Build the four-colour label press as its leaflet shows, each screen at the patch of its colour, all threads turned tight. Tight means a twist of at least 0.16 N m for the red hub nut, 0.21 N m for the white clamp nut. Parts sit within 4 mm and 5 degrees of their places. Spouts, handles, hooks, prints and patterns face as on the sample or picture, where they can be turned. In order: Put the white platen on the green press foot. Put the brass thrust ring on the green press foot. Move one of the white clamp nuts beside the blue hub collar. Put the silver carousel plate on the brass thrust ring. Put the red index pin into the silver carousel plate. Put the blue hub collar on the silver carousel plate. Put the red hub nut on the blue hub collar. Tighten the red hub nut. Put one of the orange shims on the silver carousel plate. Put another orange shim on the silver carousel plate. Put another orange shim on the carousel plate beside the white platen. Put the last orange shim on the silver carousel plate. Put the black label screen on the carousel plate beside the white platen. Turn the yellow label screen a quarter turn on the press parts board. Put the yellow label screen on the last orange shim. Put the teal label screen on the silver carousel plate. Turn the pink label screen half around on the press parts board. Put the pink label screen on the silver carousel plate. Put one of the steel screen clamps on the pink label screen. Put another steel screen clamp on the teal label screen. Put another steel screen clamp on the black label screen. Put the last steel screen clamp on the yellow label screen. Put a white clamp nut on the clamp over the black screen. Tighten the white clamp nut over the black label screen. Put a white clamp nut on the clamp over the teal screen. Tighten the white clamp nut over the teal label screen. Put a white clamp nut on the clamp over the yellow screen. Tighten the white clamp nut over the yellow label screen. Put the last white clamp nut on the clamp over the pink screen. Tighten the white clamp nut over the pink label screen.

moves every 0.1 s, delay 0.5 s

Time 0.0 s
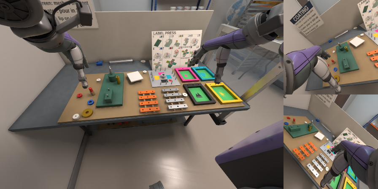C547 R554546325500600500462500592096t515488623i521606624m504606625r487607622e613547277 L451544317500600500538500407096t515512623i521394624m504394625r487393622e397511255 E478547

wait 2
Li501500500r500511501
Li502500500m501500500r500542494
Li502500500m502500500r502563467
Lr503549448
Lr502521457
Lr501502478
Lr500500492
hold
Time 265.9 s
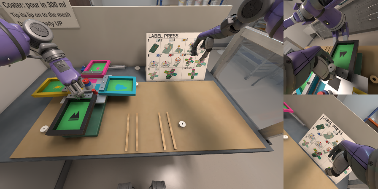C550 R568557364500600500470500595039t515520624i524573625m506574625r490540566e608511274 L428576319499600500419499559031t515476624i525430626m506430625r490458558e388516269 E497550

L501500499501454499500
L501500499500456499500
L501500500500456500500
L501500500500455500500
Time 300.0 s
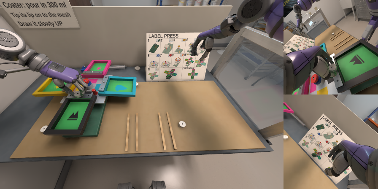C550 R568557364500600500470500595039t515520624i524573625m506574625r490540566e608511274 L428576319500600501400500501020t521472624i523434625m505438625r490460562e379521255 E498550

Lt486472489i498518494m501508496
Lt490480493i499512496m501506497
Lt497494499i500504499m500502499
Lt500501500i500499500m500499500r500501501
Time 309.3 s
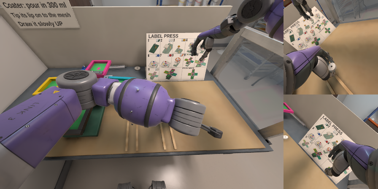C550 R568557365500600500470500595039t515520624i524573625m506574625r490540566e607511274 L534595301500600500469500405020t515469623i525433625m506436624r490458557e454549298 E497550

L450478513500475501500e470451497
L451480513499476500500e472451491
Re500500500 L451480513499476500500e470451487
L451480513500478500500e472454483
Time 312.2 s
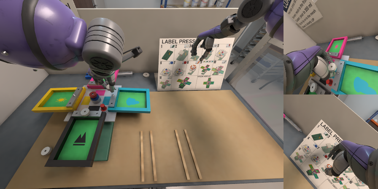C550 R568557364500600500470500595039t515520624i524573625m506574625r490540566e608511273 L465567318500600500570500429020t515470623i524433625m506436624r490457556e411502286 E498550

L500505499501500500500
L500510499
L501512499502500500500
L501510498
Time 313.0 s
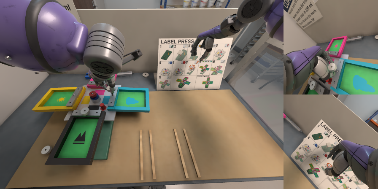C550 R568557364500600500470500595039t515520624i524573625m506574625r490540566e608511274 L465569318500600501570501429020t515470623i524433625m506436624r490457556e411503287 E497550

hold
hold
hold
hold
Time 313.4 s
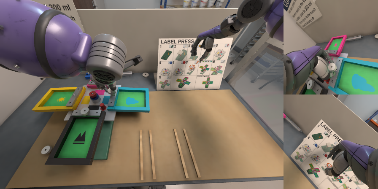C550 R568557364500600500470500595039t515520624i524573625m506574625r490540566e608511274 L465572318500600503570502429020t515470623i523433625m506437624r490457556e412505287 E497550

hold
L500502500501501499500
L500505500501501498500
L500507500
L500507500
L500507500
L500507500501500500500
L500505500
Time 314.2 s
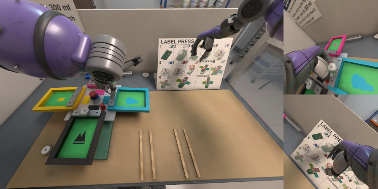C550 R568557364500600500470500595039t515520624i524573625m506574625r490540566e607511274 L466572318501600504569502428020t515470624i523433625m506437624r490457556e411505287 E497550

hold
hold
L500500501497524501500t503475491i498516495m500509497e484497488
L500500502496549502500t503479493i498513496m500507498
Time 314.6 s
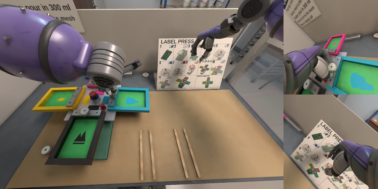C550 R568557364500600500470500595039t515520624i524573625m506574625r490540566e607511274 L466575318502600504569501428020t515470624i523433625m506437624r490457556e411507288 E497550

L500500502497561502500t503483495i499512497m500505498e454503463
L500500501499561501500t502485496i499510497m501504498
L501500501500556500500t502487496i499509497e462508461
L501500500501552499500t502488497i498510497m501503499e473503467
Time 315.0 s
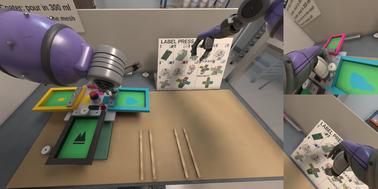C550 R568557364500600500470500595039t515520624i524573625m506574625r490540566e607511274 L466576318502600504567502426020t515470623i523433625m506437624r490457556e411508288 E498550

L501500500500546499500t502487497m500504499
L501499500500541499500t503483495i498512497m500506498
L501499500500539500500
L501499501501537500500
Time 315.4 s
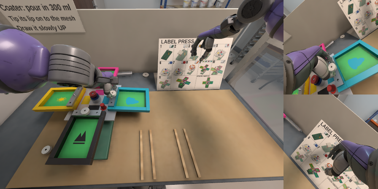C550 R568557364500600500470500595039t515520624i524573625m506574625r490540566e608511274 L465576318500600499490499401021t515471624i524433625m506436624r490457556e394509275 E497550

L502499501501539500500e500519507
L501499501500540499500e502529512
Re500500500 L501499500500542499500t501484495m500504498e507532517
L501499500500549500500
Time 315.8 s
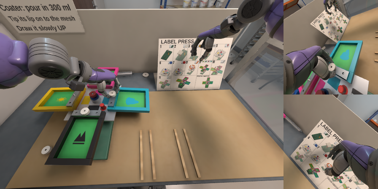C550 R568557364500600500470500595039t515520624i524573625m506574625r490540566e608511274 L465576319500600499432500427021t515471624i523433625m506436624r490457556e386510264 E497550

L500499500500556500500t501485496i499511497
L500499500500562500500t501486496
L500499500501562500500e541504539
L500499500501562500500t501487496e544496535
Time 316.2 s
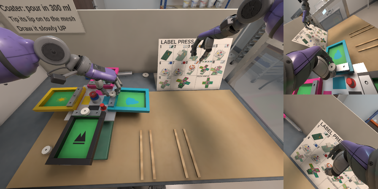C550 R568557365500600500470500595039t515520624i524573625m506574625r490540566e608511274 L465576319500600500403500474021t516471624i523433625m506436624r490457556e386517267 E498550

L499499500501562500500e545493531
L499499500500562501500e544490525
L499500500500562501500e542480520
L499499500501561501500e539467514
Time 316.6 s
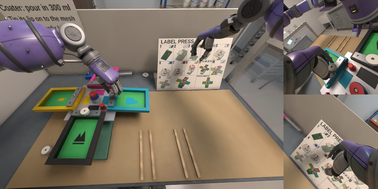C550 R568557364500600500470500595039t515520624i524573625m506574625r490540566e607511274 L466576319500600500415501552021t515470624i524433625m506435624r490457556e396525279 E497550

L498499500501556501500t502490497i498509497m500504498e531468507
L498498500500536501500t501496499i499502499m500501499
L498499500500510500500t501500500i500499500m500499500
L498499500500479500500t500501500i501498500m500498500
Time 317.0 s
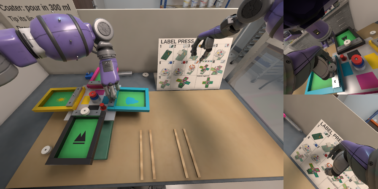C550 R568557364500600500470500595039t515520624i524573625m506574625r490540566e607511274 L466576319501600500488500599022t514470624i524433625m506435624r490457556e414523292 E497550

L498500500500454500500i501498500m500498500e481503494
L498500500500441500500t501501500i500497500m500498500
L499500500500439500500i500499500e464502485
L500501499500440499500
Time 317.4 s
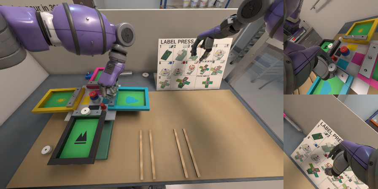C550 R568557365500600500470500595039t515520624i524573625m506574625r490540566e607511274 L466576319500600500550500587023t514472624i523433625m506435624r490457556e426513296 E497550

Re500500499 L500500499500439499500e456498474
L499500499500438499500t500501500r500502504
L499500499500438499500e457492464
L500499499500440499500r500501504
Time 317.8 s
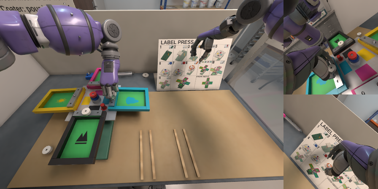C550 R568558365500600500470500595039t515520624i524573625m506574625r490540566e607511274 L466576320499600500489500599028t514474624i524430625m506432624r490457556e420514294 E497550

L501500499500440498500e468484462
L501499500500447498500
L501499500500452498500
L501499499500459498500e500468482
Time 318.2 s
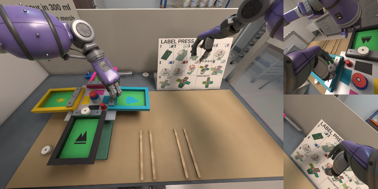C550 R568557364500600500470500595039t515520624i524573625m506574625r490540566e607511274 L465576319499600501418499557029t514475624i524430625m506431624r490458558e403513284 E497550

L501499499500466499500r500501502
L501499499500472500500t501501500m500499500r500501504e515463494
L501500499500476500500r500501504e510479497
L500500499500477499500r500500503e501496498
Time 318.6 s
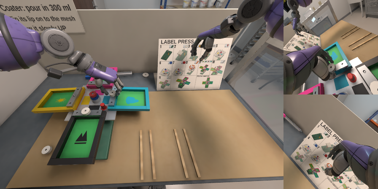C550 R568557365500600500470500595039t515520624i524573625m506574625r490540566e607510274 L465576320499600500402499480029t514475624i524430625m506431625r490459560e391506270 E497550

L500501499499473500500e492514501
L501500500500465500500e487529506
L501500501501458500500m500500501e492536514
L500499502501451500500e505528524
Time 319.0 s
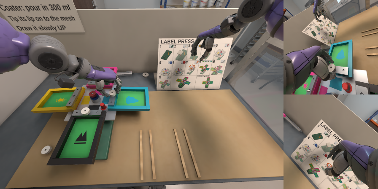C550 R568557364500600500470500595039t515520624i524573625m506574625r490540566e607510274 L465576319499600500422500438030t515475624i524430625m506431625r490460563e394492265 E497550

L500499502500446500500
L501499501500442500500
L501500500500440500500e551490539
L500501500500455501500r500500501
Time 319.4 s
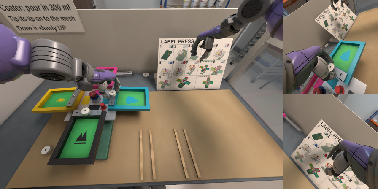C550 R568557364500600500470500595039t515520624i524573625m506574625r490540566e607510274 L466576319500600499455499411031t515476624i524430625m506430625r490459565e393496266 E497550

L500500500500479501500
L499501499500494501500
hold
L500500500m500501499
